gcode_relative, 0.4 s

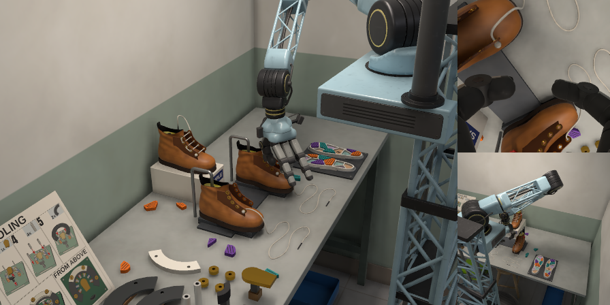R 387 31 142, -5 -1 -100, -88 47 4, 40, tips 0 -33 158, 30 124 157, 0 30 160, -30 124 157. Camera -323 1329 945, 51 -73 -45, -83 -55 -3

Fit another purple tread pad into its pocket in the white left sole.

G91 G1 X-21.9 Y101.6 Z0.0 A0.3 B-0.3 C19.5 S40.0
